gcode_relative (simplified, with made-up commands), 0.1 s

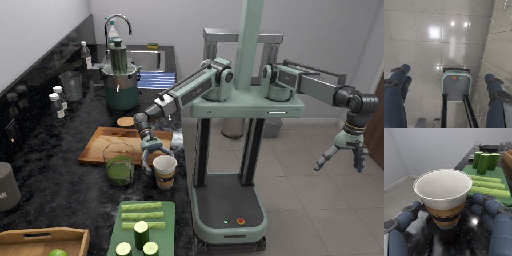R 534 -444 73, 87 37 -34, 39 -92 0, 90, tips 0 -56 146, 12 51 147, -12 51 147. L 683 170 184, 0 0 -100, 0 -100 0, 126, tips 0 75 145, 12 -74 147, -12 -74 147. Camera 1415 -429 797, -85 9 -52, 8 100 5

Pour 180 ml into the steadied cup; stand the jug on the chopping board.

T1 G91 G1 X0.4 Y0.1 Z0.0 A0.0 B0.0 C0.0 S89.9
